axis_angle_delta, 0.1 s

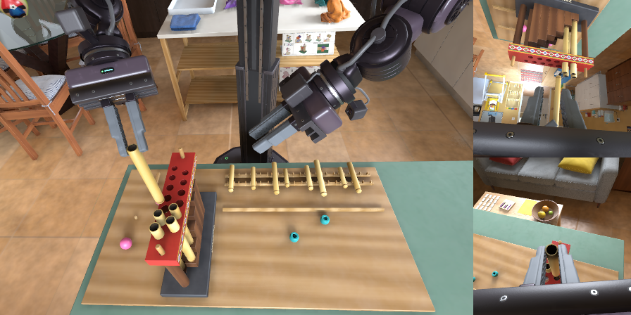R 656 60 399, 59 50 -64, 65 -76 0, 16. L 545 221 360, 39 -66 -64, 86 50 0, 23. Base. Camera 831 310 662, -59 -28 -76, -37 93 -5

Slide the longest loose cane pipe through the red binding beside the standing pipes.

right position: -0.1 -0.1 -1.4; rotation: -0.69 0.73 0.00 0.8; gripper: 0.0
left position: 0.0 0.0 0.0
base: 0.0 0.0 0.0
